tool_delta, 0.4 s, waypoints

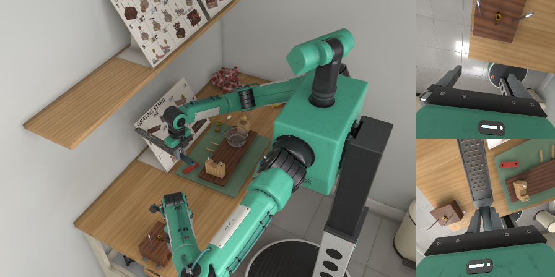R -182 1196 1145, 0 100 0, 66 0 75, 23. L -171 1282 804, 1 100 0, 51 0 86, 110. Base. Camera 1483, -4 69 72, 100 6 0

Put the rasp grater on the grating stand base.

R497553482500500533477 L500500500 B500500500
